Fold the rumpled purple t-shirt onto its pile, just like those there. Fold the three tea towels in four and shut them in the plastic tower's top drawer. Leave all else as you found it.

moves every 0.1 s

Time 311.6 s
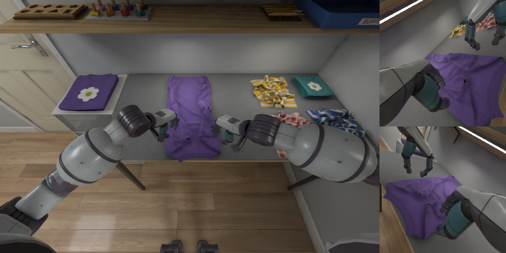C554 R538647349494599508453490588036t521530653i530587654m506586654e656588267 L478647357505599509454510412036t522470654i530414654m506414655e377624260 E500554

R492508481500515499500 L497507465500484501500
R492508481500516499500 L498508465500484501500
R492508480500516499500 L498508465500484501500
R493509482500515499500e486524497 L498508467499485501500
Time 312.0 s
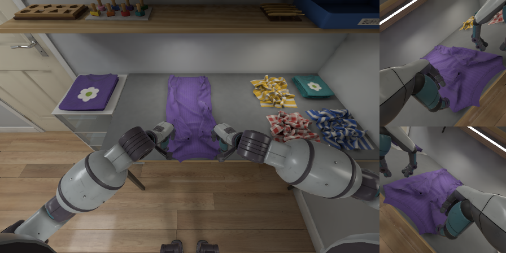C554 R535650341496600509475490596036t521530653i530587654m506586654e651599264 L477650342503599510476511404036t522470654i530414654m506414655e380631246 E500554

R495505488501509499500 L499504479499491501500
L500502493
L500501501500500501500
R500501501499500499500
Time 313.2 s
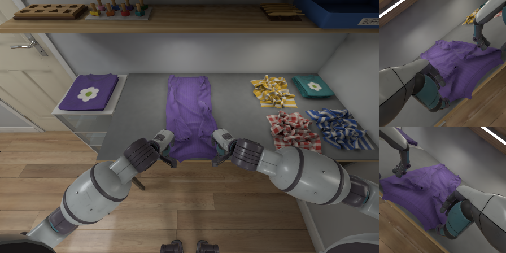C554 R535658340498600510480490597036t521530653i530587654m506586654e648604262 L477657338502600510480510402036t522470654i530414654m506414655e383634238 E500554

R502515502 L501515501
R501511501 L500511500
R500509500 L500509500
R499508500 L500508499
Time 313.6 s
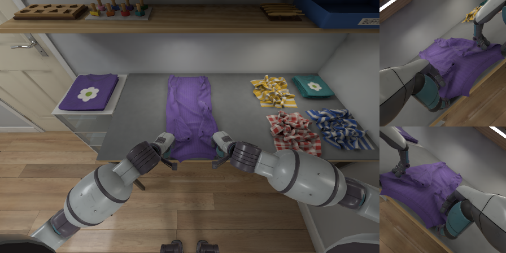C554 R535663340498600510480490597036t521530653i530587654m506586654e648605261 L477662339502600510480510402036t522470654i530414654m506414655e383635236 E500554

R499505500
L500502500
Lt500501499
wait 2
Rt501501500i500498500m500499500 Lt500498500i500501500m500503499
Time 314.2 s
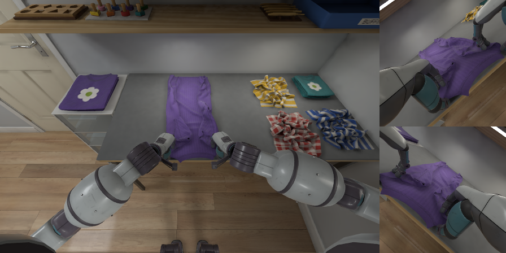C554 R535663340498600509480490597036t521530653i530587654m506586654e647606261 L477663339502600510480510402036t521470653i530414654m506414655e383635236 E500554

Rt501504500i500495500m500496500 Lt500497501i500504501m500506500
R500501501 L500501501
Ri500495500m500496500 Lt500496500i500505500m500505500
Rt500503500i500495500m500496500 Lt500494500i500507500m500506500
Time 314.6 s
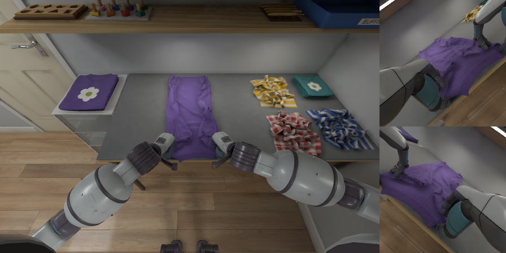C554 R535664341498600509480490597029t521533653i530582655m506582654e647606261 L477663339502600510480510402030t521469654i530418655m506419655e383635236 E500554

Rt500503500i500495500m500496500 Lt500494500i500507500
Rt500504500i500495500m500495500 Lt500494500i500506500m500505500
Rt500504500i500495500m500495500 Lt500493499i500507499m500506499
Rt500504500i500495500m500495500 Lt500493499i500507499m500506499
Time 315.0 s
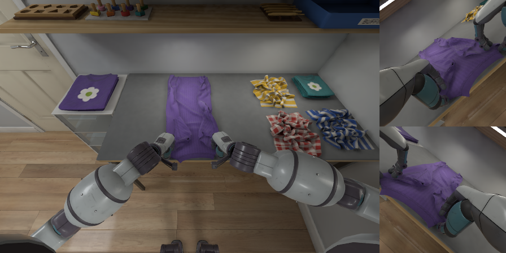C554 R535664341498600510480490597020t522536653i530576655m506577654e647606261 L477663339502600510480510402016t521462654i530426655m506425655e383635236 E500554

Rt500504500i500494500m500495500 Li500506500m500506500
Rt500504500i500494500m500495500 Lt500496500i500505500m500505500
Rt500504500i500494500m500495500 Lt500496500i500506500m500505500
Rt500504500i500493499m500494500 Lt500495500i500507499m500506499
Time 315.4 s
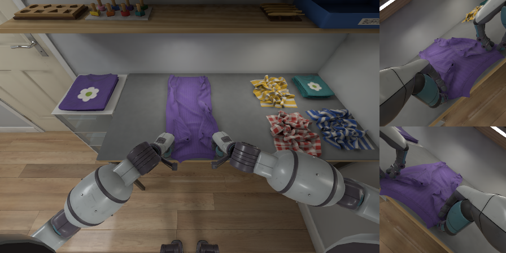C554 R535664341498599510480490597010t522541653i530570655m506572655e647606260 L477663339502599510480510402006t522457653i530431655m506431655e383635236 E500554

Rt500504500i500493499m500494499 Lt500495500i500508499m500506499
Rt500505500i500493499m500494499 Lt500494500m500506500
Rt500505500m500494499 Lt499493500m500505500
Rt499505500i500496499m500494500 Lt499492499
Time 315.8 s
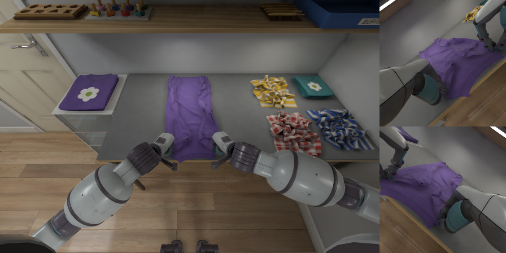C554 R535663341498599510480490597000t522545654i530563655m506567655e647606261 L477663339502599510480510402000t522454654i530438655m506436655e383635236 E500554

Rt499506499m500494499 Lt500491499
Rt499506500m500499499 Lt501487496i500507498m500504498
Rt500506500 Lt502473489i499516493m501509495
Rt500507500 Lt504461481i498525488m502514492
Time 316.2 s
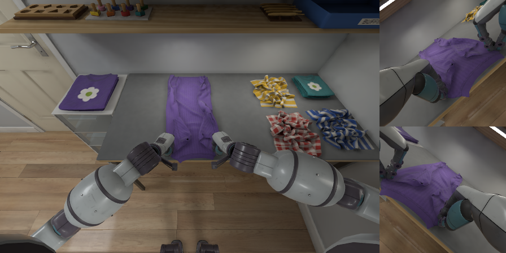C554 R535663341498599510480490597000t521548654i530562655m505566655e647606261 L477663339502599510480510402000t521450654i530438655m506440654e383635236 E500554

Rt501511496i500495498m501495498 Lt505460480i498527487
Rt502525490i499484494m501490496 Lt506462481
Rt504538482i498475488m501485493
Rt505539480i497474487m501484492
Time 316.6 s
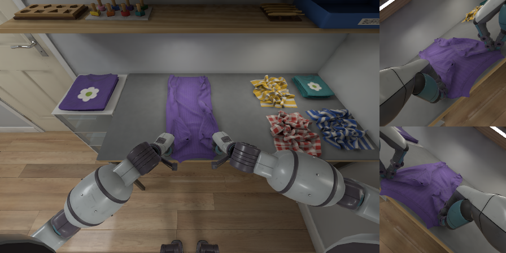C554 R535663340498599510480490597000t521551654i531561655m506565655e647606261 L477663339502599510480510402000t522449654i530439654m510442653e383635236 E500554

hold
L501501501
R501502501
Rt506538481
R500501501 L500501501
R500501502
L501501502
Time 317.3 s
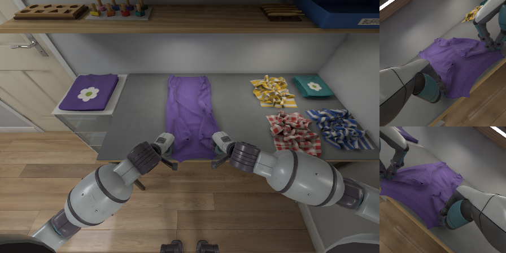C554 R535663341498600510480490597000t521552653i531561654m505565655e647606261 L477663339502599510480510402000t522450654i530439654m510442653e383635236 E500554

hold
R500502502
L500502501
hold
L500501502
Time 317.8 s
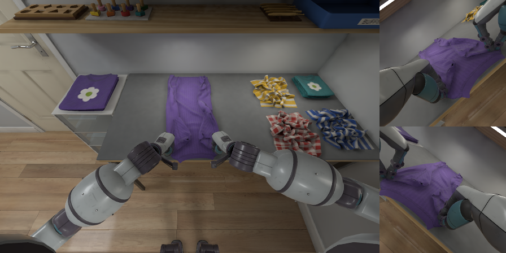C554 R535664341498600510480490597000t520552653i531561654m505565655e647606261 L477663340502599510480510402000t522450654i530439654m510442653e383635236 E500554

R500502502
hold
hold
R501502502
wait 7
R500496501 L500496501
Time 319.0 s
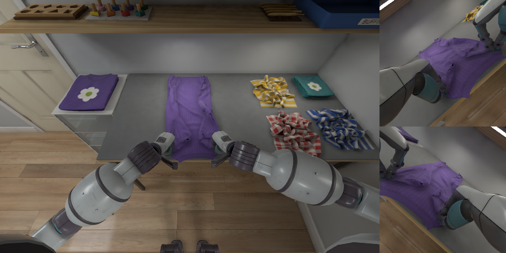C554 R535664342498600510480490597000t520552653i531561654m505565655e647606261 L477663340502599510480510402000t522450654i530439654m510442653e384635237 E500554

R500490501e503494504 L500490501
R501486501 L500486501
R501486500 L499485500
R500486498 L499486500
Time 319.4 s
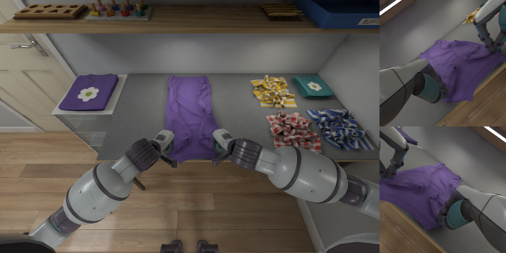C554 R535659341498600510480490597000t521552653i531561654m505565655e648604262 L477658340502599510481510402000t522450654i530439654m510442653e383635238 E500554

R500485499 L499486500
R500485500 L500486500t500499500i500499500m496495502
R501486500 L500486500i500497500m496494501e498497509
R501486500 L499486501
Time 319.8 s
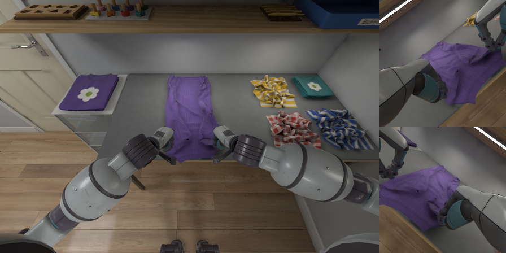C554 R535652341498599510480490597000t520552653i531561654m505565655e649602264 L477652340502599510481510402000t521450654i530436655m507439653e383634241 E500554

R500488499 L499487501t500498499
R500493499 L499492500t502487495i499508497m500502499
R500497500 Lt502486495i499509497m500503499
Lt502490497i499507497m500502499
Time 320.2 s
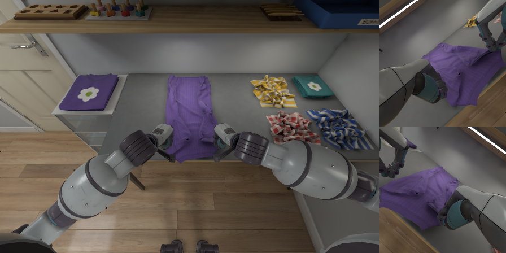C554 R535649341498600510480490597000t521552653i531561654m505565655e649601264 L477648340502599510481510402000t520447653i530435655m506437654e383634243 E500554

Lt501496499i500503499m500501500
Lt501500500i500501500m500499501
hold
Li500501499
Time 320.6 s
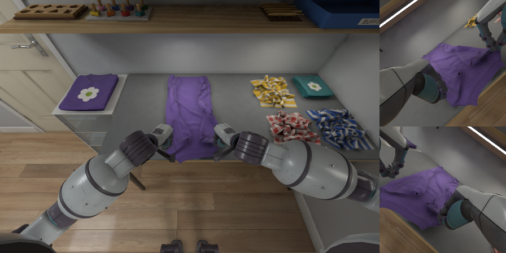C554 R535649341498600510480490597000t520552653i531561654m505565655e649601265 L477648340502599510481510402000t520449653i530434655m506437654e383634243 E500554

Lt501499499i500501499
hold
Lt501497499i500502500
L501501500i500503499
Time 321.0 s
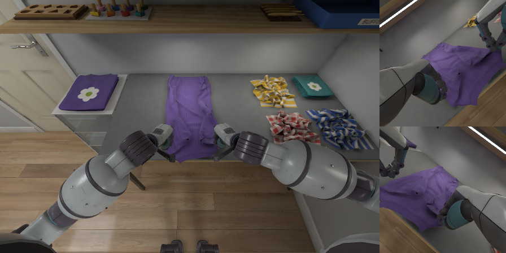C554 R535649341498600510480490597000t521552653i531561654m505564655e649601265 L477648340502599510481510402000t520449653i530434655m506436654e383634243 E500554

L502505504496500501500t501501500i500498500m500496500
L505511509492500502500t501513501i500485502m500489501
L504510509493500501500t501523501i501481501m500477501
L502505505t500521500i500481499m500481500
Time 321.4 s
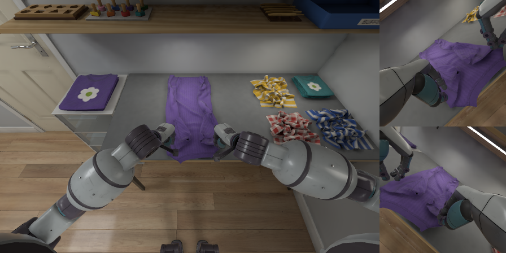C554 R535649341498600510480490597000t521552653i531561654m505564655e649601264 L478652342500600502480502402017t521460654i531422656m506424655e386635248 E500554

Lm500487499
L500499499t500504499i499495499
hold
hold
